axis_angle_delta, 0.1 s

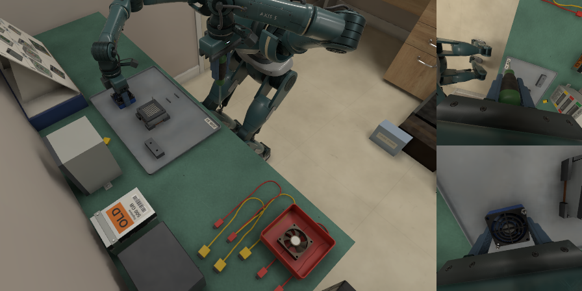R 573 -110 22, 0 0 -100, 0 100 0, 69. L 377 252 269, 1 -1 -100, 100 9 1, 29. Base. Camera 774 722 778, -37 -44 -82, -76 65 -1

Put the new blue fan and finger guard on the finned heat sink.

right position: 0.0 0.0 0.3; rotation: -0.41 -0.69 0.60 0.1; gripper: 6.4
left position: 0.0 0.0 0.0; gripper: 0.0
base: 0.0 0.0 0.0
